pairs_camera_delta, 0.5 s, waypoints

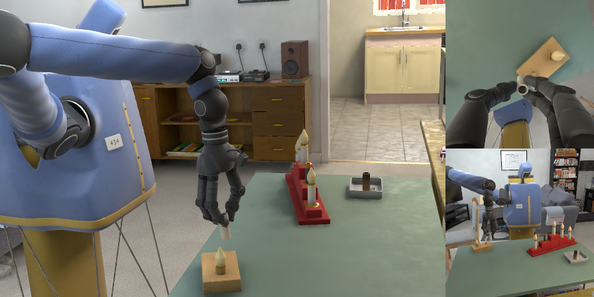R 5 157 1314, 12 97 22, -70 24 -67, 9, tips 0 -15 176, 15 17 178, -15 16 178. Camera 615, -6 -96 -26

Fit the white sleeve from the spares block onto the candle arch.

position x=+107 y=-103 z=+128 rotation rx=-2.6 ry=+3.6 rz=-14.4 grip=-9 thumb thumb_x=+0 thumb_y=+14 thumb_z=-6 index index_x=+0 index_y=-11 index_z=-4 middle middle_x=+0 middle_y=-10 middle_z=-4
